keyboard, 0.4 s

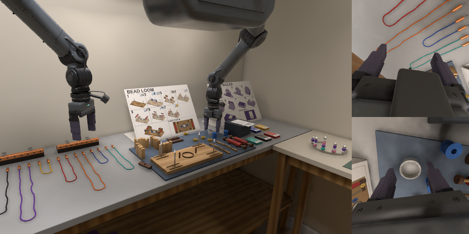R 214 417 1206, 0 100 0, 81 0 -58, 62. L -342 298 796, 0 100 0, 16 0 99, 94. Base. Camera 457, 1 28 96, 100 -2 0

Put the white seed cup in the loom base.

R> f12 x3
